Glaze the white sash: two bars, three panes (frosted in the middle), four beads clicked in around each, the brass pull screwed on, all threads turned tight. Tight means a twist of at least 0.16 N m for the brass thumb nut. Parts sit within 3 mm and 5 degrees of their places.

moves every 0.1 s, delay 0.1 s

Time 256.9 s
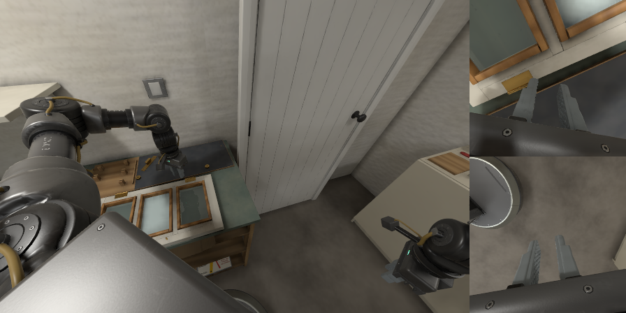C543 R603632270500600500580500560022e644537234 L435642371501600499405501532028e387552341 E529543

L476498514500454501500
L476498514500454501500
L476498514501455500500
L476498514501455500500
L476498514500455500500
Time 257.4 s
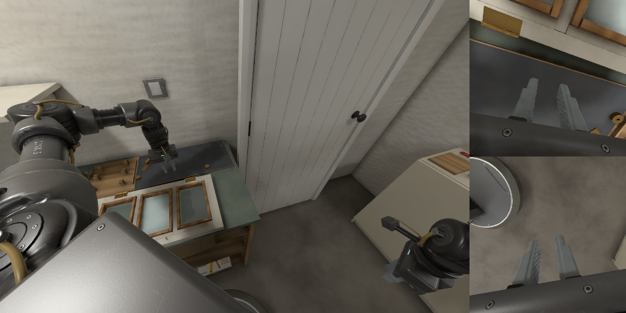C543 R603632270500600500580500560022e644537233 L423641378500600500410500456028e382553338 E529543

Re499500500 L477498514500456500500e498498499
L477498514500456501500
L477497514500456501500
L477497514500455500500
L476498514500454500500
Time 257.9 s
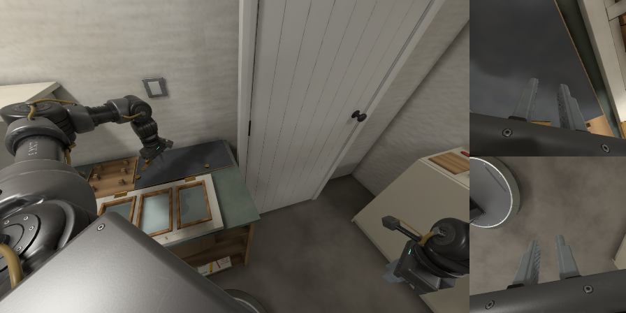C543 R603631270500600500580500560022e643536233 L411639385500600500466500406028e381553337 E529543

L475498514500455500500
L476498514500456501500e503495503
L477498514500456501500e505494505
L477497515500455501500
L476497514500454500500
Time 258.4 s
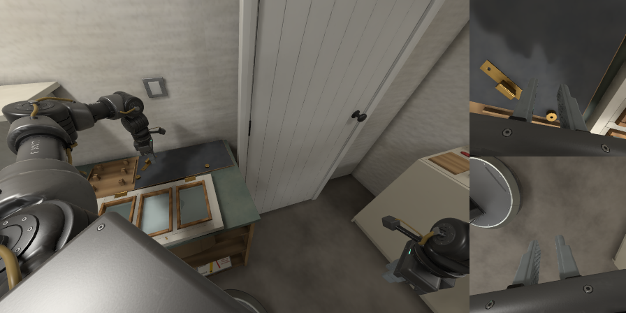C543 R603631270500600500580500560022e643536233 L399638394500600500549500413028e383552339 E529543

L476498514500455500500e507498508
L476498513500457500500e509499509
L480498512500463501500e511499510
L485499509500470501500
L491499506501481501500
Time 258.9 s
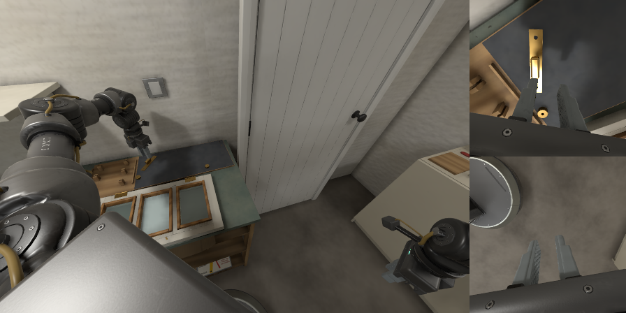C543 R603631270500600500580500560022e644537233 L388637400500600499592499462028e387552342 E529543

L496499503
L498499500500498500500
hold
hold
L498515503500502500500
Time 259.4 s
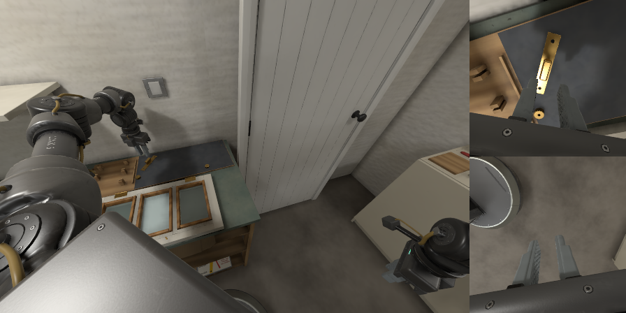C543 R603631270500600500580500560022e644537234 L386637402500600500598500478028e389552343 E529543

L496528506500503500500
L496534505
L499529503
L500518501
hold
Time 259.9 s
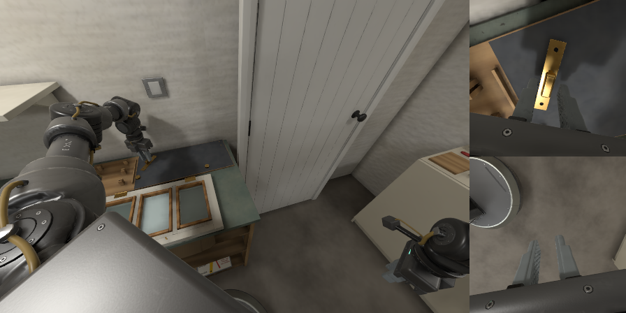C543 R603631270500600500580500560022e643537233 L385648403500600499597500476028e393559346 E529543

hold
L500499499
hold
hold
L500500500500501500472
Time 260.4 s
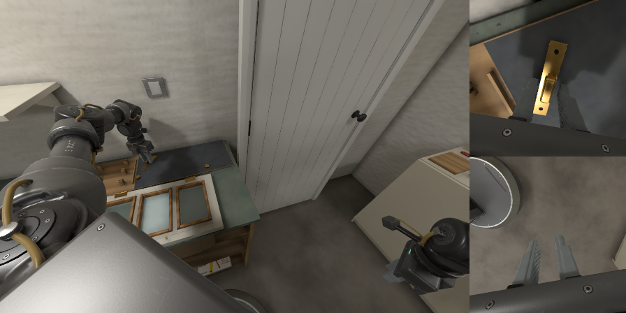C543 R603631270500600500580500560022e643537233 L385650403500600500597500476028e394560346 E529543

hold
hold
hold
hold
hold
L503493498
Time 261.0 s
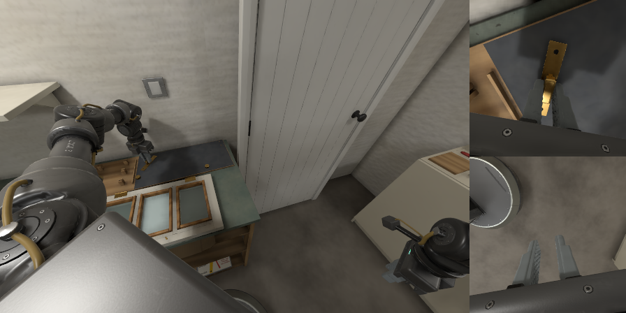C543 R603631270500600500580500560022e643537233 L385650403500600500597500475013e394560346 E529543

L508481495500501500500
L522476487500504500500
L539480476500508500500
L552487467500511500500
Re500501500 L558490463500512499500e483493485
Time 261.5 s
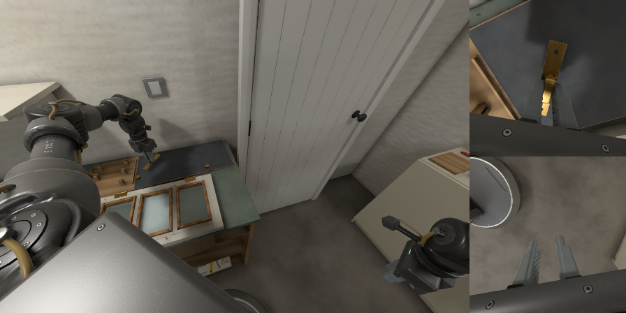C543 R603631270500600500580500560022e644537233 L395642397499600500595501468013e386555341 E529543

L560492463499512499500
L561492463499512499500
L562492463499513500500e506492505
L562491462499513500500e512490511
L562491462499512500500e519487516
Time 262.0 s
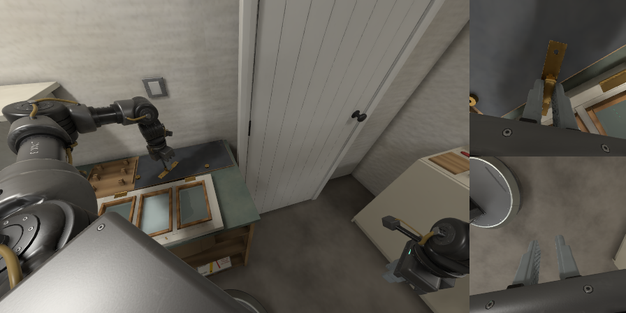C543 R603630270500600500580500560022e644536233 L424638378499600501586501449013e382552338 E529543

L561491462499512499500e526485519
L554493466499511499500
L543494474499509499500
L528497483499506500500e518493512
L513499491e512494507
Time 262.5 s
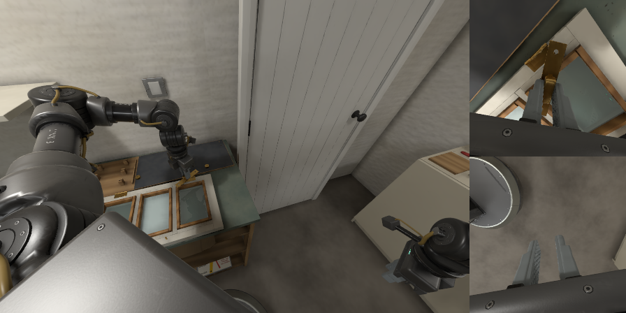C543 R602631270500600500580500560022e643537233 L449635362500600501575500434013e393547346 E529543

hold
hold
hold
hold
B497500494
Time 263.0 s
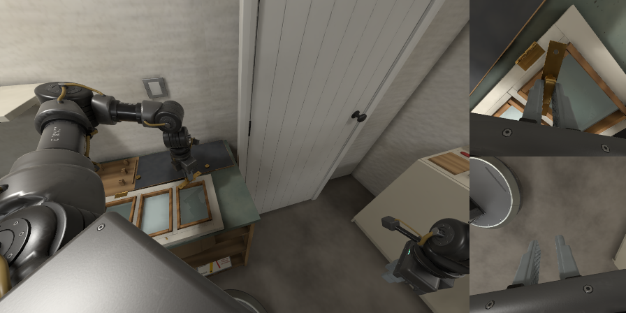C543 R603631270500600500580500560022e644537233 L451635360500600500574500433013e396546347 E529543

B492500483
B486500468
R500499496 L501498498 B481501456
B476501445
L502498499 B471502436
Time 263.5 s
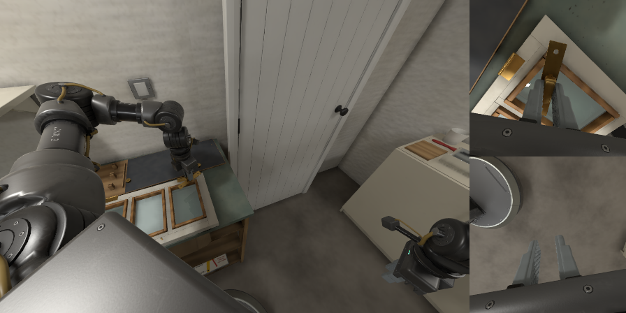C543 R603631270500600500580500560022e644537237 L451635360500600500574500433013e394546346 E529543

R501500499 B468502429
L500499499 B466502424
B464503422
L500499499 B464503421
B465503423
